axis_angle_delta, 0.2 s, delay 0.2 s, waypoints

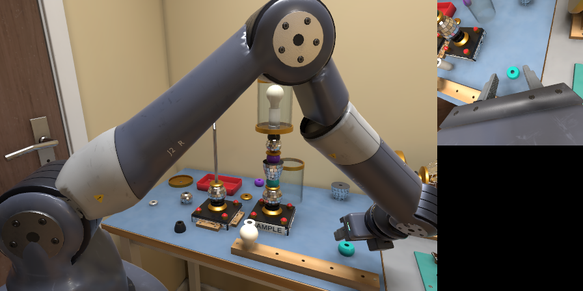R 492 -360 67, 61 36 -71, 51 -86 0, 56. Base. Camera -122 -348 458, 84 45 -29, 46 -89 -4

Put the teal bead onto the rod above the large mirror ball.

position: 0.1 -0.1 -0.6; rotation: -0.84 -0.25 -0.48 0.2
base: 0.0 0.0 0.0
